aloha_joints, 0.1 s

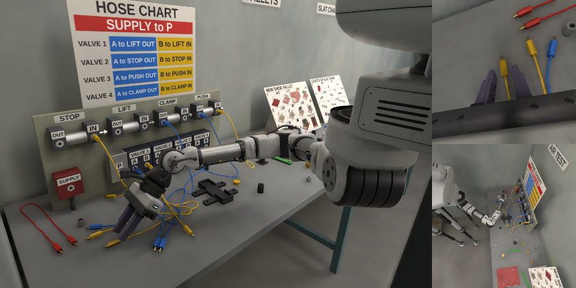R joints 45 78 -97 113 -87 46 -23, 684 257 32, 4 70 -72, 100 -7 -1, 27. Torso joints 610. Base. Camera 100 467 504, 69 -63 -36, -67 -74 2
[0.781, 1.363, -1.696, 1.972, -1.521, 0.809, -0.409, 0.25, 0.610, 0.000, 0.000, 0.000]

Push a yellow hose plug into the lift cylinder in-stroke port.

[0.748, 1.350, -1.717, 1.952, -1.556, 0.787, -0.390, 0.25, 0.610, 0.000, 0.000, 0.000]
